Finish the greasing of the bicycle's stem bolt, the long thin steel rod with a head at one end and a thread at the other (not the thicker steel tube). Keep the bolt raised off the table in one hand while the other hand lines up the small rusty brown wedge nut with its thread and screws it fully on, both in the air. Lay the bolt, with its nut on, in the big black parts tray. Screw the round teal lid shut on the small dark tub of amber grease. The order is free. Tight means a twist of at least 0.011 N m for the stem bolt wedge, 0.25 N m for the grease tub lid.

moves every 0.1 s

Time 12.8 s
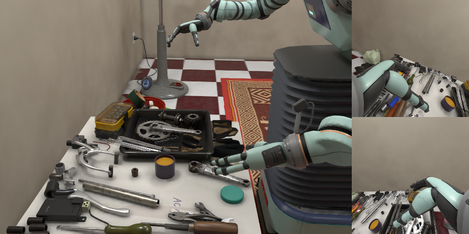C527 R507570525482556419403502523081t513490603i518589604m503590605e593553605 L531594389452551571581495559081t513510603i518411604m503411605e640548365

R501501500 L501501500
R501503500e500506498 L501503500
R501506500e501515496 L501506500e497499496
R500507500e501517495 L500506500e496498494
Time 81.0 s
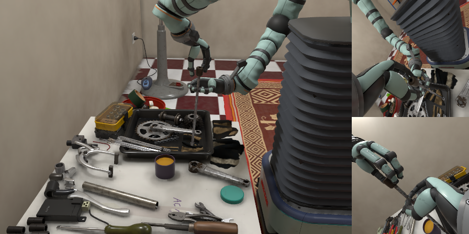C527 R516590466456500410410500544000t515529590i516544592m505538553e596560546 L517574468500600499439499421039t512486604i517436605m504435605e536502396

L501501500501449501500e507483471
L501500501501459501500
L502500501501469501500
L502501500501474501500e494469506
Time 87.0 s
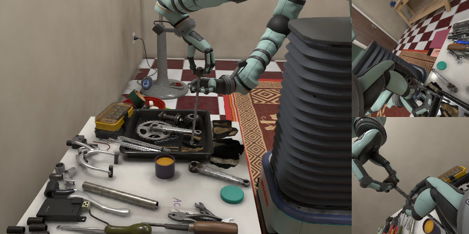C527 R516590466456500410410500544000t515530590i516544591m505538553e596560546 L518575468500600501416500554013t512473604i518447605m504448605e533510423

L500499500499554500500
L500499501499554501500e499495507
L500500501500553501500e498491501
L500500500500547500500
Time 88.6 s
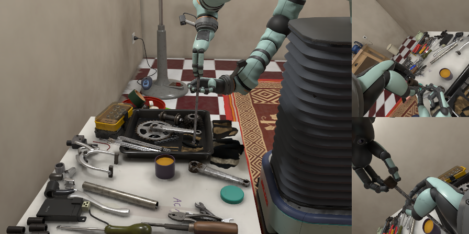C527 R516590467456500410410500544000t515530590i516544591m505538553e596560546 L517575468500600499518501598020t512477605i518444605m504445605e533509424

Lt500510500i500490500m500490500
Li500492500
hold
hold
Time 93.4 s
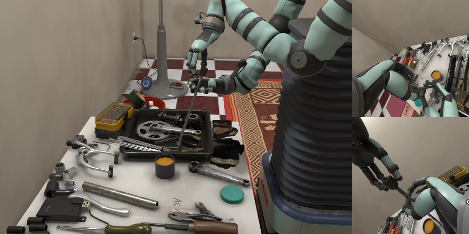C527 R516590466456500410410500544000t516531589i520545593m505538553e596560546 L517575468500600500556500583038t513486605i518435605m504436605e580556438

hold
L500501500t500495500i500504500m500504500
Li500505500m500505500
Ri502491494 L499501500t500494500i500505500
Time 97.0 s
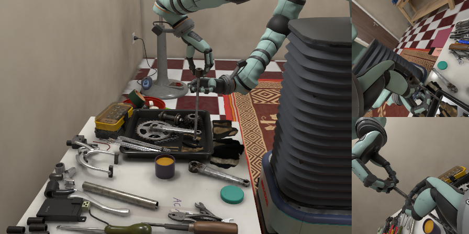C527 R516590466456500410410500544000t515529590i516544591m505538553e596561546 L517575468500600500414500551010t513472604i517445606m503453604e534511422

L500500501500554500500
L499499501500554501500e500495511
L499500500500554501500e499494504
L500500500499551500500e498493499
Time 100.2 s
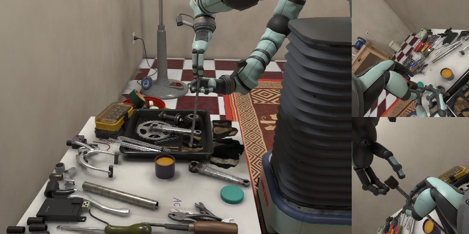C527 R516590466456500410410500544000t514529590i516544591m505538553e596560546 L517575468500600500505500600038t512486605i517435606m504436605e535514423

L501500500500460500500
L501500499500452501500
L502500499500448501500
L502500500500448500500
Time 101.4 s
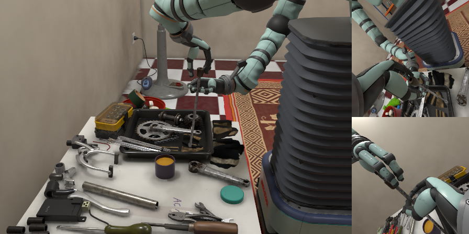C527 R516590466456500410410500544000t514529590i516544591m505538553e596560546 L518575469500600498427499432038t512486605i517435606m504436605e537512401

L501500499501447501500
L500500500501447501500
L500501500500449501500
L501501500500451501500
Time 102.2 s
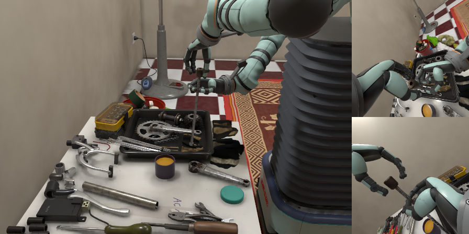C527 R516590466456500410410500544000t514529590i516544591m505538553e596560546 L517576469502600499568498427039t513486605i517435606m504436605e550519381

L499499500500446502500
L499500500499446503500
L500499500499446503500
L500499499499446502500
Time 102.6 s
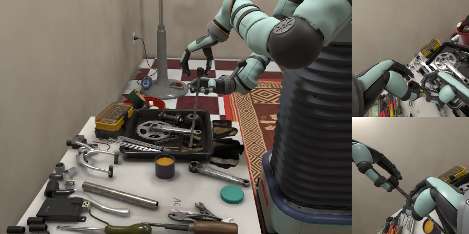C527 R516590466456500410410500544000t514529590i516544591m505538553e596560546 L517575469502600501600498501039t513486605i517435606m504436605e555536393

L500499499498447502500
L500499501498447502500e547549576
L501499500498450502500e556539585
L502501497497456501500
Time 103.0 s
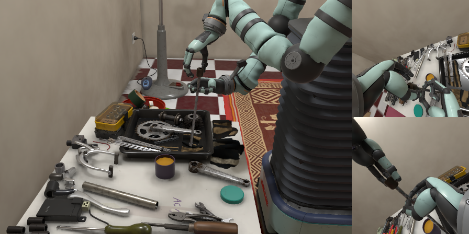C527 R516590467456500410410500544000t514529590i516544591m505538553e596560546 L516575469501600502571498570039t513486605i517435606m504435605e573555424

L503502497497470501500
L503501498497486501500
Rt502509496
hold
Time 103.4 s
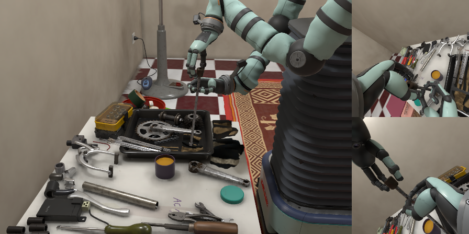C527 R516590466456500410410500544000t515529590i516544591m505538553e596560546 L517575468501600500556500583039t513486605i517435606m504435605e580556438

hold
L502501500t500493500i500507500m500505500
hold
L503501500t500493500i500507500m500505500
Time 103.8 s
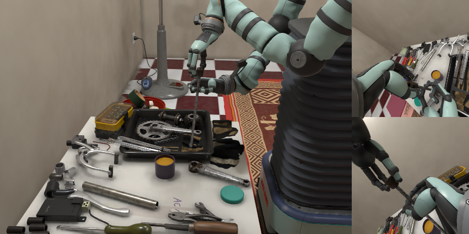C527 R516590467456500410410500544000t515529590i516544591m505538553e596560546 L517575468500600499556500583028t513481605i517441606m504440605e580556438

L503501500t500494500i500507500m500505500
Lt500495500i500507500m500505500
Lt500495499i500507499m500505500
L501501499t500495499i500508499m500505500
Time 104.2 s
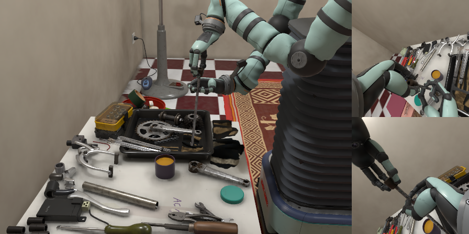C527 R516590467456500410410500544000t515529590i516544591m505538553e596560546 L518575468500600499556500583017t513476605i517448606m504445605e581556438

Lt500499500i500502500m500505500
Lm500505500
L500500500500503500500t500497499i500504498m500501499
L499500500500516500500t501489497i500508497m500501499
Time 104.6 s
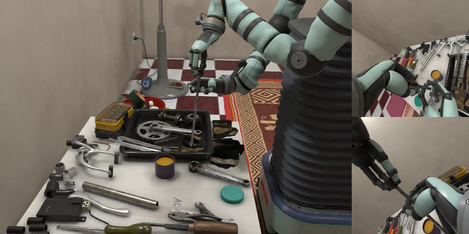C527 R516590467456500410410500544000t515529590i516544591m505538553e596560546 L517575468500600499561500580016t513477605i518450605m504448605e580556437

L499501500501531500500t501486496i500509497m500502499
L500500500501543500500t501486496m500503499
L501500500500550500500t502485496i499510497
L501501500500553499500t502484495i499511496m500505498
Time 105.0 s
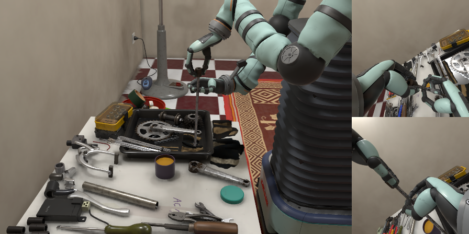C527 R516590466456500410410500544000t515529590i516544591m505538553e596560546 L517576469499600499597501525014t512475604i518450606m503448605e566550410

L502501500501554498500i499512496
L502500499501554498500
L502500499501554499500
L502500500501554499500
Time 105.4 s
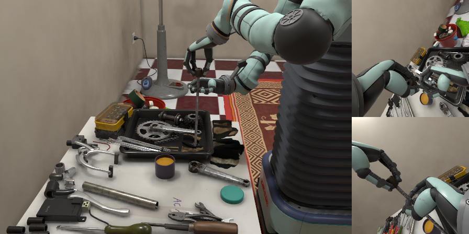C527 R516590466456500410410500544000t515529590i516544591m505538553e596560546 L518576469500600498584499446013t512475604i518451605m503448605e555531386

L502500500501554498500
L501501499501554498500
L500500499501553499500
L499499499501553499500
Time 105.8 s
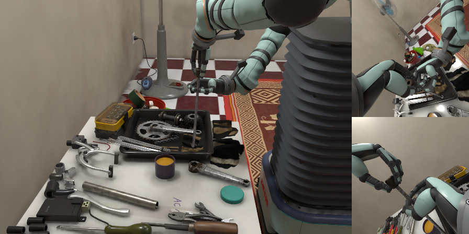C527 R516590466456500410410500544000t515529590i516544591m505538553e596560546 L518576468500600498519498402012t512474604i518451605m503448605e548514380

L499499499501553499500
Rt502510495i501493496 L500499500501553499500
L501500501501554499500
L501500501501554499500
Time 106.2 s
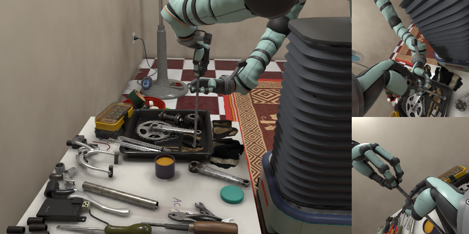C527 R516590466456500410410500544000t515530590i516544592m505538553e596560546 L518576468500600499442499419012t512474604i518451605m503448605e541513391

L501500500500554499500t503484495
L501500500500554499500
L501500500500554500500
L500499500500554500500
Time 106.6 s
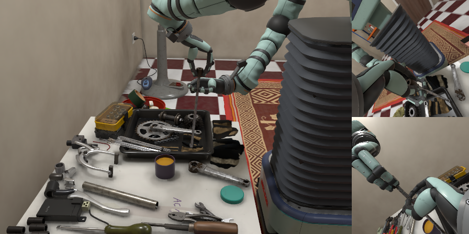C527 R516590467456500410410500544000t515530590i516545592m505538553e596560546 L518576468500600501401500486012t513474604i518451605m503448605e535512409

L500499500499554500500
L500500500499554501500
L500500500499554501500e497490529
L500500500499554500500
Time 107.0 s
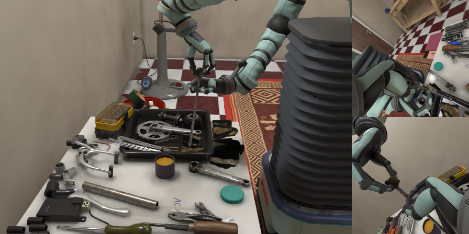C527 R516590466456500410410500544000t515530590i516545592m505538553e596560546 L518576467500600500422500563012t513474604i518452605m503448605e533510423

L500500500499554500500m501506497
L500500501500554500500e500498506
L500500501500552500500e499496500
L500500500499547500500e498495496
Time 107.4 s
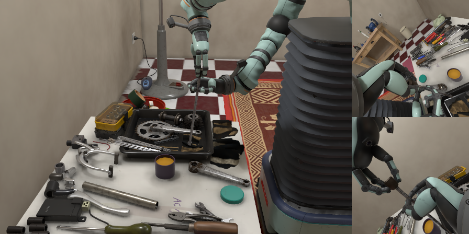C527 R516590467456500410410500544000t515530590i516545592m505538553e596560546 L518576468500600500490500599012t514474604i518452605m504448605e533509426

L500500500499538500500
L501500500500522500500
hold
Lt500487496i499508497m500505498
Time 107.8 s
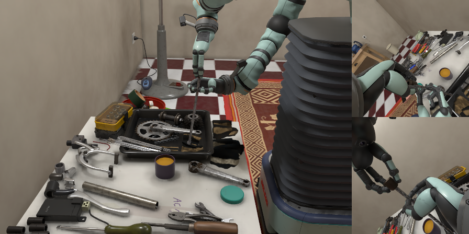C527 R516590466456500410410500544000t515530590i516545592m505538553e596560546 L517576468500600500518500598012t514474604i518451605m504448605e533509423

Rt502509496i502492495 L500500500500500500500t500489496i499507497m500504498
hold
L501500500
Lt500492498i499505498m500503499
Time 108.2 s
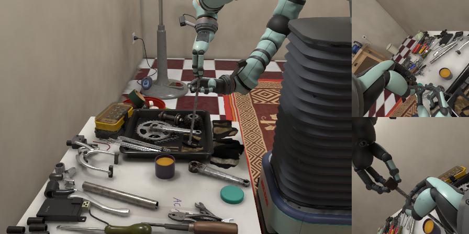C527 R516590466456500410410500544000t515530590i516544592m505538553e596560546 L517576468500600500518500598013t513474604i518451605m504448605e533509423

Lt500497500i500502500m500501500
Lt500501500i500499500m500499500
Lt500501500i500499500m500499500
Lt500501500i500498500m500498500
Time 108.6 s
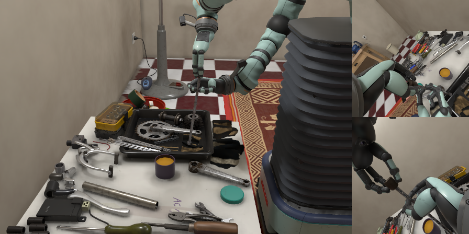C527 R516590466456500410410500544000t515530590i516545592m505538553e596560546 L517575468500600500518500598016t513477604i518450605m503446605e533509423

Lt500502500i500498500m500497500
Lt500505500i500492500m500494500
Lt500510500i500487500m500490500
hold
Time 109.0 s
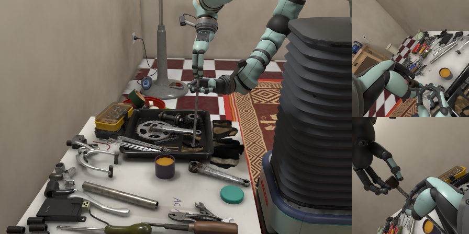C527 R516590467456500410410500544000t515530590i516545592m505538553e596560546 L517575468500600500518500598031t513483605i518440606m503439605e533509423

Lt500505500i499493500
hold
hold
hold
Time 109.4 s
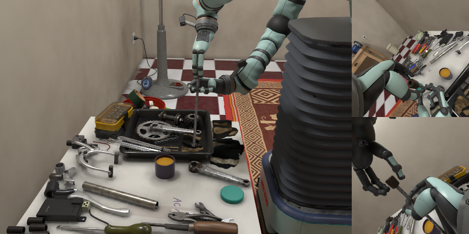C527 R516590467456500410410500544000t515530590i516545592m505538553e596560546 L517575468500600500518500598038t513486605i518436606m503435605e533509423

hold
L501501500500498500500
L501501500500484500500
L501500499500469501500
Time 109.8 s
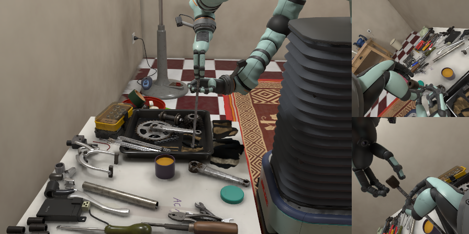C527 R516590466456500410410500544000t515530590i516545592m505538553e596560546 L518576468500600500501500600038t513486605i517436606m503435605e533508425

L501500499500457501500
L502500500500450500500
L502500500500448500500
L502500500500447500500
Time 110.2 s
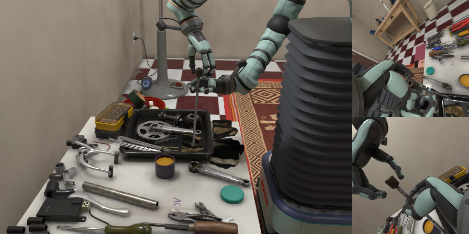C527 R516590467456500410410500544000t515530590i516545592m505538553e596560546 L518576468500600499432500573038t513486605i517436606m503435605e532504428

L501500500500447500500
L501501500500447500500
L502501500501447500500
L502500500501447500500e501500463
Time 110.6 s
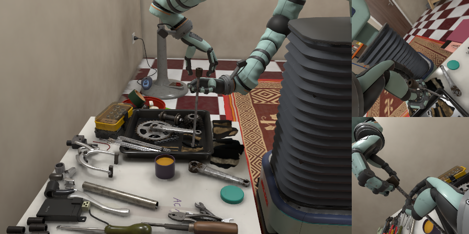C527 R516590467456500410410500544000t515530590i516545592m505538553e596560546 L518575468500600499400500500038t513486605i517436606m503435605e532505418

L501501500501447500500
L501501500501447500500
L501501500501448500500e509498455
L501501500500448501500
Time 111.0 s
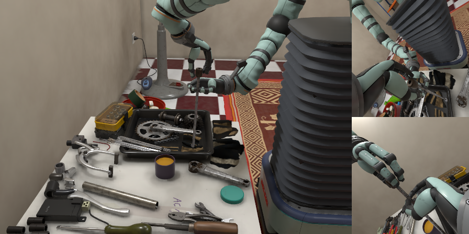C527 R516590466456500410410500544000t515530590i516545592m505538553e596560546 L518576468500600498431499428038t513486605i517436606m503435605e535504400

L501501500500447501500
L501500500501448501500e508483468
L501500500501455501500
L501500500501463501500
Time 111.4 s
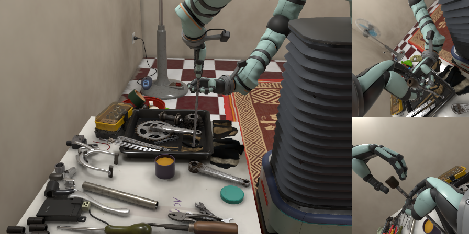C527 R516590466456500410410500544000t515530590i516545592m505538553e596561546 L518576468500600498497498400038t513486605i517436606m503435605e538497388

L503500500501467501500e501485495
L505500502501466500500e511517485
L503501502501462500500e519542480
L499501500500457501500
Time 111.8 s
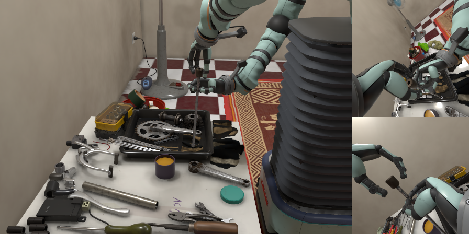C527 R516590466456500410410500544000t515530590i516545592m505538553e596560546 L518576469502600499550498413038t513486605i517436606m503435605e542502383

L498500500500452502500
L498500500500448502500
L499500499500446502500
L500500499499446501500e504537532
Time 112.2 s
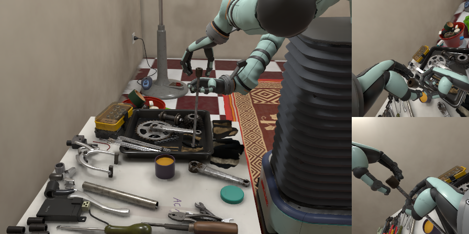C527 R516590466456500410410500544000t515530590i516545592m505538553e596560546 L517576469501600501597499474038t513486605i517436606m503435605e547520386

L501500499499446501500
Rt501508496i502491494 L501501499498450501500
L501501500498460501500e510529537
L501501500498469501500
